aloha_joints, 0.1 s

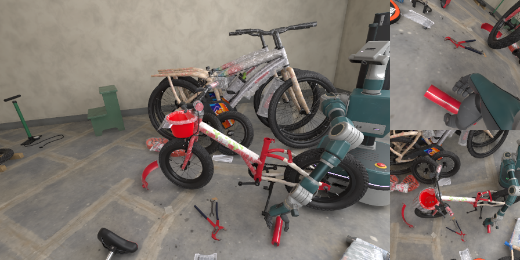R joints 85 -22 140 63 18 25 -93, 626 -222 48, 6 14 -99, 22 -97 -13, 54, tips 15 12 124, 21 81 125, 4 82 125, -12 82 121, -28 84 110. Torso joints 27. Camera 1400 -2 918, -68 -62 -40, -64 76 -9
[1.481, -0.385, 2.445, 1.093, 0.320, 0.436, -1.615, 0.56, 0.015, 0.012, 0.124, 0.021, 0.081, 0.125, 0.004, 0.082, 0.125, -0.012, 0.082, 0.121, -0.028, 0.084, 0.110, 0.027]

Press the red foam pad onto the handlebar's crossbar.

[1.461, -0.399, 2.417, 1.091, 0.318, 0.422, -1.588, 0.57, 0.015, 0.012, 0.124, 0.021, 0.081, 0.125, 0.004, 0.082, 0.125, -0.012, 0.081, 0.121, -0.028, 0.084, 0.110, 0.027]
